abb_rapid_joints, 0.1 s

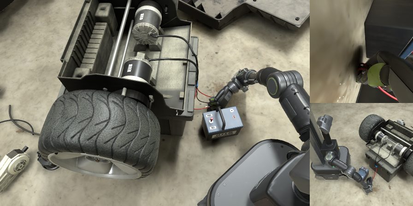R joints 90 31 4 55 -125 75 -27, 505 -196 11, 62 47 -63, -57 82 5, 0, tips 15 48 112, 17 78 113, 7 50 65, -12 47 58, -25 45 53. Torso joints 27. Camera 172 295 1119, 42 -23 -88, -63 -77 -10
MoveAbsJ [89.6,30.5,4.4,55.0,-125.3,74.8,-27.1], vmax, fine, tool0;
g_MoveTo 0.2;
Set_thumb [15.5,47.7,112.1];
Set_index [17.2,77.7,113.1];
Set_middle [6.6,50.3,64.7];
Set_ring [-11.9,47.2,58.0];
Set_little [-25.5,45.0,53.2];
Set_torso [27.1];

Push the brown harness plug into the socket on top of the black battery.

MoveAbsJ [89.5,30.5,4.4,54.9,-125.3,74.8,-27.0], vmax, fine, tool0;
g_MoveTo 0.0;
Set_thumb [16.4,51.2,111.1];
Set_index [17.4,75.7,113.1];
Set_middle [6.5,50.1,65.2];
Set_ring [-11.9,46.7,58.4];
Set_little [-25.3,44.6,53.5];
